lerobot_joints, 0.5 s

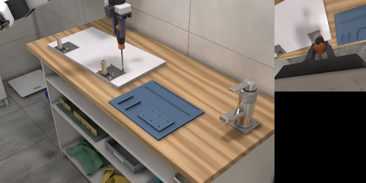R joints -55 101 86 64 81 99 153, 826 238 202, 0 -1 -100, 29 -96 1, 31. Torso joints 610. Camera 481 -944 778, 27 78 -57, 94 -35 -4
{"j1.pos": -55.1, "j2.pos": 101.4, "j3.pos": 85.5, "j4.pos": 64.3, "j5.pos": 81.0, "j6.pos": 98.9, "j7.pos": 152.7, "grip.pos": 28, "t1.pos": 609.6}

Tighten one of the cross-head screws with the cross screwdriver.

{"j1.pos": -54.5, "j2.pos": 103.2, "j3.pos": 88.2, "j4.pos": 63.7, "j5.pos": 78.5, "j6.pos": 97.2, "j7.pos": 88.8, "grip.pos": 20, "t1.pos": 609.7}
